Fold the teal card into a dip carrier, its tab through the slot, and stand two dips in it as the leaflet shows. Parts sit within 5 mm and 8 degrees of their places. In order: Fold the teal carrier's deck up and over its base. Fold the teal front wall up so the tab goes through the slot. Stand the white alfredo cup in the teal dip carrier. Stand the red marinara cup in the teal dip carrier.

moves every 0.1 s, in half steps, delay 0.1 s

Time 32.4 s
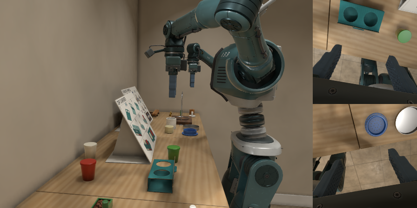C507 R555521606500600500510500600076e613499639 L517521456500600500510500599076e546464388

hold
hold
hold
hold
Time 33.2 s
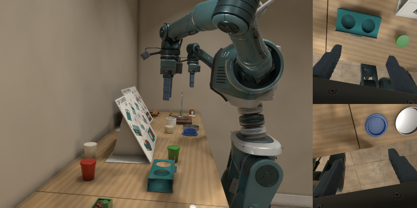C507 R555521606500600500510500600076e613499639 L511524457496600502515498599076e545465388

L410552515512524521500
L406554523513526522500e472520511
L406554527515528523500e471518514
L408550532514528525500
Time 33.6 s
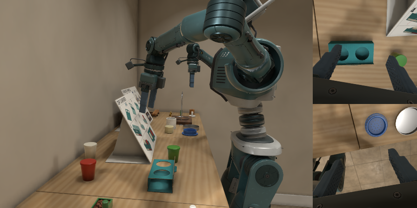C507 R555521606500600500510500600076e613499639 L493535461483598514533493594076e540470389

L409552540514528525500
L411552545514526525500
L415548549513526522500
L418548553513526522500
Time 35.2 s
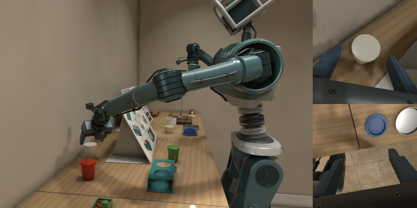C507 R555521606500600500510500600076e613499639 L435576499462571559584500554076e512509423

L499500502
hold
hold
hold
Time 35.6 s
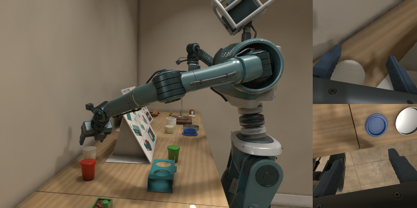C507 R555521606500600500510500600076e613499639 L435576499461571559584500555076e512510424

hold
L501482498498500499500
L502468492496500496500
L503468477483500489500
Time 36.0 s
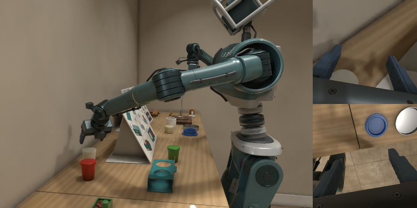C507 R555521606500600500510500600076e613499639 L435574499462572558584500555076e512509423

L506480461471500481500
L508492453465500476500
L510504449461500474500
L509512451461500474500
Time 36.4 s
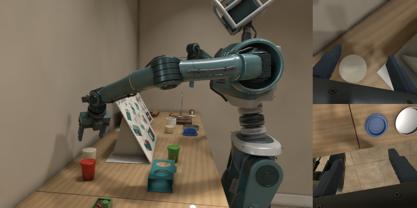C507 R555521606500600500510500600076e613499639 L437570490473587542584500555076e510500425

L506520456464500478500
L502530474476500486500
L497532492488500492500
L498524499
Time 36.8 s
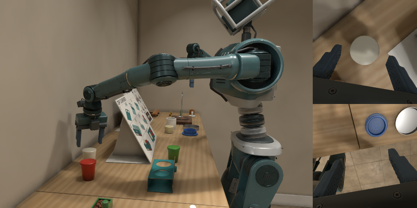C507 R555521606500600500510500600076e613499639 L438575483485596523584500555076e507498434

hold
hold
hold
L498512504
L496524507
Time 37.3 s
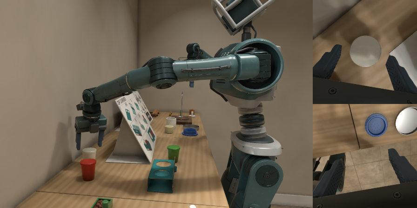C507 R555521606500600500510500600076e613499639 L437577483486597522584500555076e507500436

L496532507
L497528505
L498518504
L499506502
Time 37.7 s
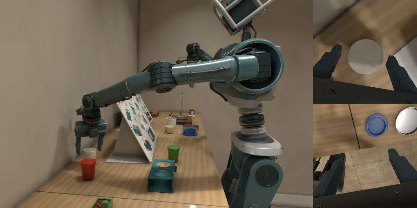C507 R555521606500600500510500600076e613499639 L437583484486597522584500555076e507504439

hold
L500498500500500500477
hold
L500500500
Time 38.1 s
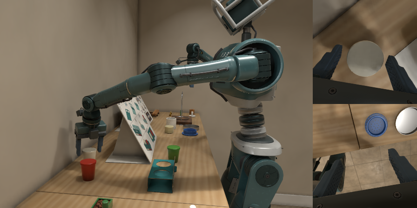C507 R555521606500600500510500600076e613499639 L437583484486597522584500555069e507505440

hold
L500498500
L500480500
L500454500
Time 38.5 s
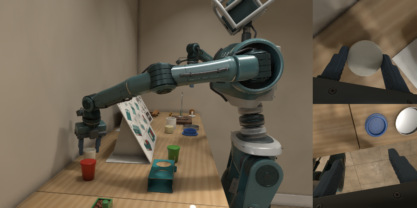C507 R555521606500600500510500600076e613499639 L437583484486597522584500555054e507505440

L501426498e500448478
L507410495500498500500
L532418480500492500500
L561444463500488500500
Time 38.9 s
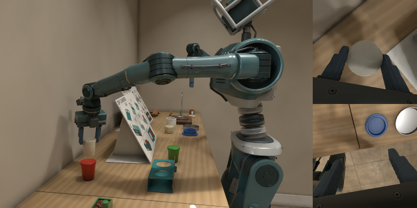C507 R555521606500600500510500600076e613499639 L437570484486597522583500555054e507495435

L580474451500484500500
L590494444500480500500
L595504444501480498500
L595504444501480498500e551472420
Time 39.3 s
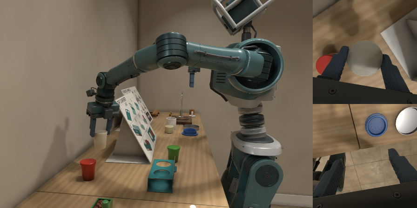C507 R555521606500600500510500600076e613499639 L452562475483596520577501564054e514485416

L593504443499480497500
L595506444499480497500e561498423
L596506442499480497500e570514418
L594504442500480500500
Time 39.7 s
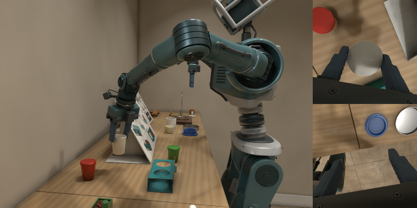C507 R555521606500600500510500600076e613499639 L472563463481597517566500575054e525481399

L593504443500480500500e579524430
L595506444501480498500e586532435
L590504444499482497500e592536441
L583504450498484499500e588530452
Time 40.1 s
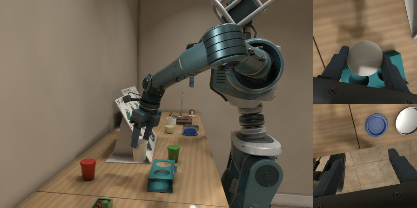C507 R555521606500600500510500600076e613499639 L492564451478596515554500584054e543486384

L567504460498486499500
L547502472500490500500
L525502486
L510500494
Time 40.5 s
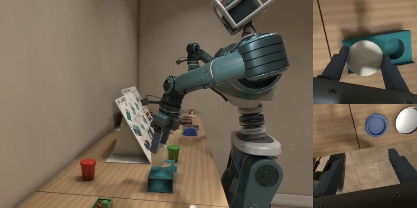C507 R555521606500600500510500600076e613499639 L506564443476596512546500589054e559491376

hold
hold
L504516502
L508534502
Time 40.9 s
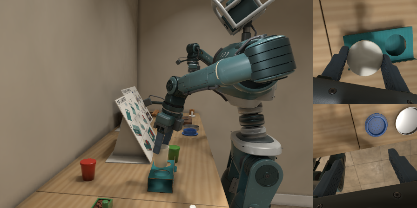C507 R555521606500600500510500600076e613499639 L508564442477596512545500589054e561492375

L508548502
L504550502
L502552501e481514506
Re494506499 L500550500e481514506
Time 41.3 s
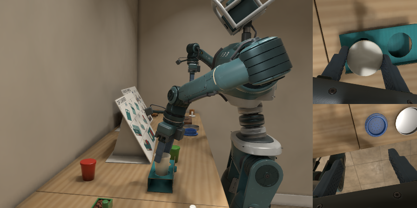C507 R555521606500600500510500600076e613499639 L509573443477596512545500589054e558493376

L500538500e486510506
L500524500e491506504
L500518500
L498514499500500500512
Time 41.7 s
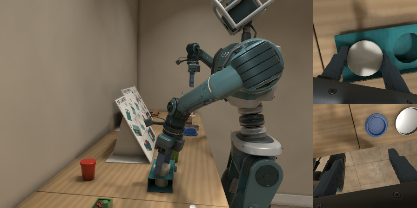C507 R555521606500600500510500600076e613500639 L509581443477596512545500589054e555495377

L500510500
L500506500
hold
L500498500
L502482501
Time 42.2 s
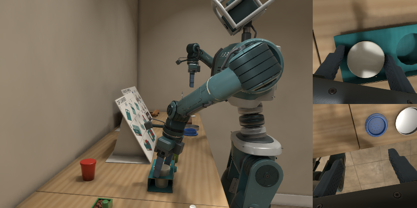C507 R555521606500600500510500600076e613500639 L509583442477596512545500589066e554496377

L497460501500498500510
L486440502499496497500
L466430505498494495500
L437452511497492492500
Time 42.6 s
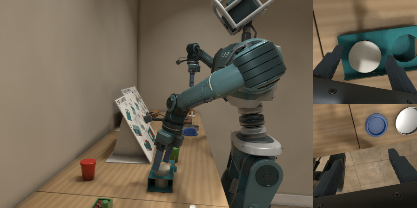C507 R555521606500600500510500600076e613500639 L508576443477597511544500590076e556495377

L412478515498488490500
L400494517496484489500
L400496517496484489500
L401496516496484489500
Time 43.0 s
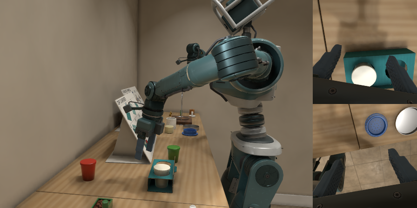C507 R555521606500600500510500600076e613500639 L491569445483598508536499593076e542492383

L401496516498484490500e427492562
L400498517496484489500e427494571
L398498516496486489500e430502577
L399498515496486489500e438508581
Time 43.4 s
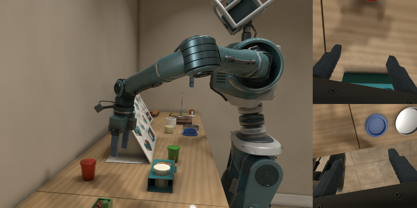C507 R555521606500600500510500600076e613499639 L470569448491600504525498597076e526490397

L402500514497484492500
L411516514496486494500
L428534511496488494500
L458544504
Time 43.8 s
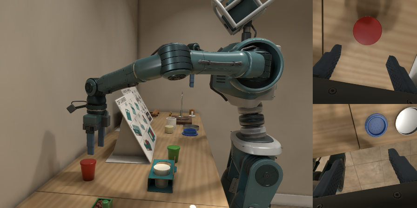C507 R555521606500600500510500600076e613499639 L450570452498600501515499599076e513494415

L483542498
L496526496499498502500
L499510497
hold
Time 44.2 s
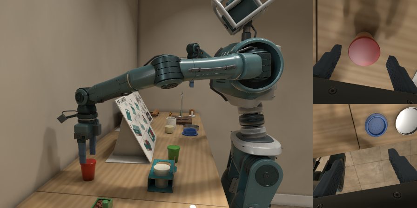C507 R555521606500600500510500600076e613499639 L445578453500600500512500599076e510500424

hold
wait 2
L500512500
L502524501
L502530501
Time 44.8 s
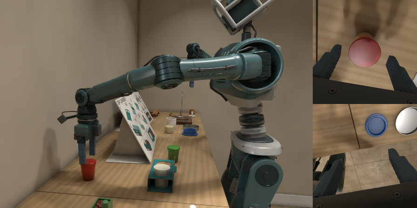C507 R555521606500600500510500600076e613499639 L445578452500600500511500599076e510500424

L502524501
L503514499
hold
hold
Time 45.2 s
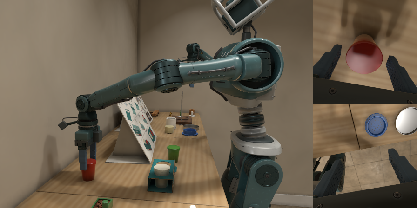C507 R555521606500600500510500600076e613499639 L445583453500600500512500599076e510503425

L498500499500500500477
hold
hold
hold
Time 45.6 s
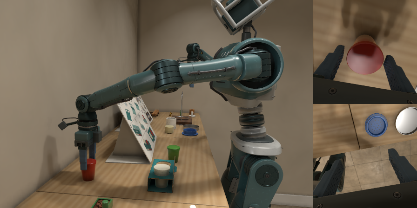C507 R555521606500600500510500600076e613499639 L445584452500600500512500599063e510503425

hold
hold
L502498501
L502480501500500500497
L500458500
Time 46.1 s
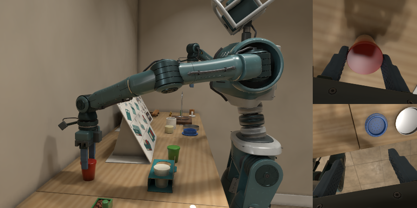C507 R555521606500600500510500600076e613499639 L445583453500600500512500599054e510503425

L500430500
L506414501
L531420504
L563440509501500498496
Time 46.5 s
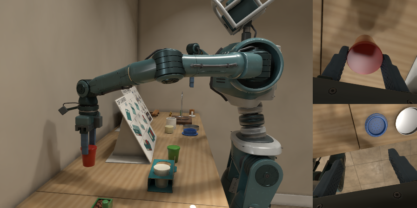C507 R555521606500600500510500600076e613499639 L446568453499600500511500599054e511496421

L588468512501500498508
L601490512e534474441
L607504513
L606506515
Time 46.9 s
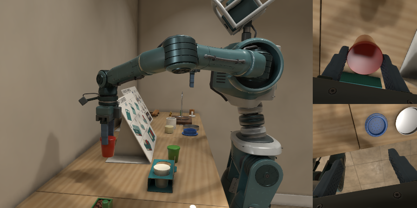C507 R555521606500600500510500600076e613499639 L465562455500600500512500599054e518488408

L605506514
L605506514498500499500
L605506514
L604504516e523496476
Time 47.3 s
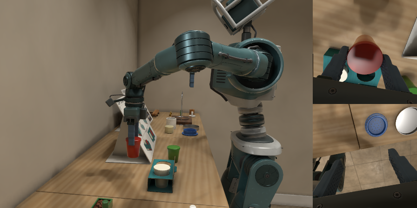C507 R555521606500600500510500600076e613499639 L487563458499600500512500599054e525487399

L600504514e521494479
Re504494500 L592504512
L573504510
L552502508
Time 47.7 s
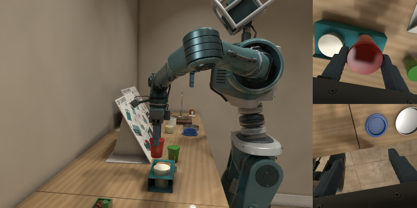C507 R555521606500600500510500600076e613499639 L507564461499600500512500599054e529486394

L527502504
L508500502
hold
hold
L500516500
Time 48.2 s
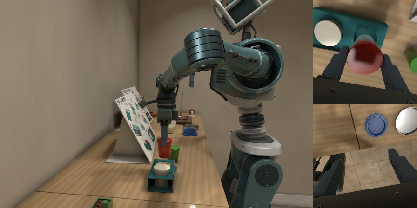C507 R555521606500600500510500600076e613499639 L512564462500600500512500599054e530486393

L500534500
L500548500
L500550500
L500550500
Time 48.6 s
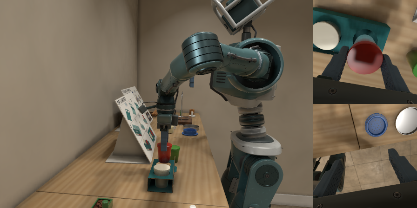C507 R555521606500600500510500600076e613499639 L512570462500600500512500599054e529489394

L500548500500500500500
L500538500
L500526500
L500518500
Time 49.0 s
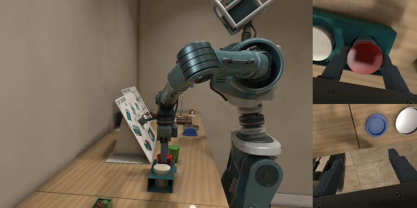C507 R555521606500600500510500600076e613499639 L512580462500600500512500599054e527494396

L500514500500500500512
L500508500
hold
hold
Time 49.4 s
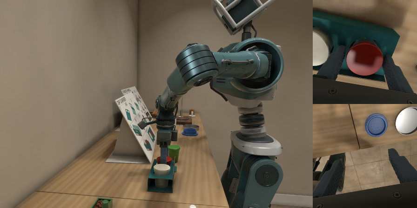C507 R555521606500600500510500600076e613499639 L512583462500600500512500599066e527496396

L500496500
L500480500
L499462502
L500438500
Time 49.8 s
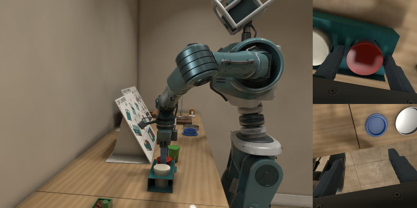C507 R555521606500600500510500600076e613499639 L512583462500600500512500599066e527495396

L500418500e514460489
Re496504498 L500410500e517456488
L503414499e517462488
L502430501e512470488
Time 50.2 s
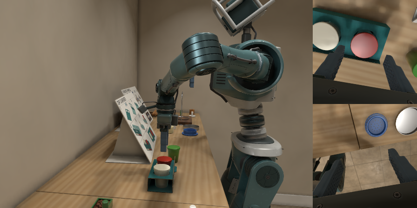C507 R555521606500600500510500600076e613500639 L512567462500600500512500599066e530488393

L502454501e508482493
L500476500e504490496
Le502494501
hold
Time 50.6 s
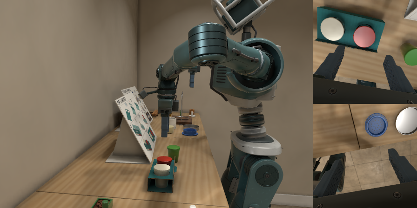C507 R555521606500600500510500600076e613499639 L512556462500600500512500599066e532484392

hold
hold
hold
hold
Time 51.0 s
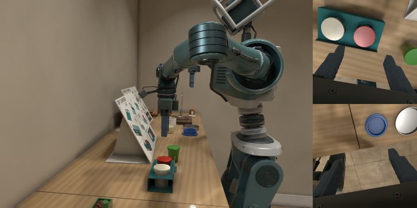C507 R555521606500600500510500600076e613500639 L512556462500600500512500599066e532483392

hold
hold
hold
hold
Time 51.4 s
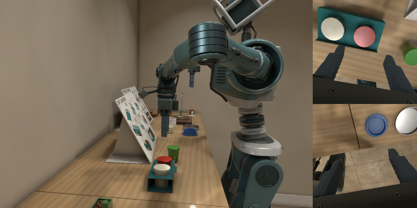C507 R555521606500600500510500600076e613500639 L512556462500600500512500599066e532483392

hold
hold
hold
hold
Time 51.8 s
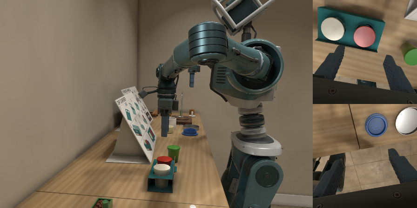C507 R555521606500600500510500600076e613500639 L512556462500600500512500599066e532483392

done
